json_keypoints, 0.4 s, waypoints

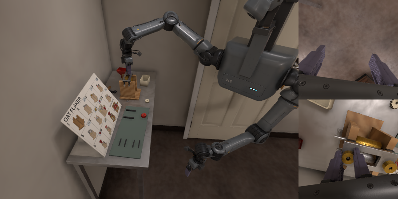R 332 -705 1030, 0 0 -100, 44 90 0, 25. L 461 -9 655, 2 -4 -100, -95 30 -3, 94. Base. Camera 1025 130 1623, -58 -52 -63, -67 74 0
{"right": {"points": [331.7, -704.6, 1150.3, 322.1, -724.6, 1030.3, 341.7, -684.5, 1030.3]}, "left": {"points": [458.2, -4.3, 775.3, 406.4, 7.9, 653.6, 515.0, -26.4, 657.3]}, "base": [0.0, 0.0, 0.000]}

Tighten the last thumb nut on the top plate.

{"right": {"points": [332.2, -704.2, 1150.4, 323.9, -718.0, 1030.4, 340.7, -690.9, 1030.4]}, "left": {"points": [457.8, -4.2, 775.9, 406.0, 8.0, 654.2, 514.7, -26.3, 657.9]}, "base": [0.0, 0.0, -0.001]}
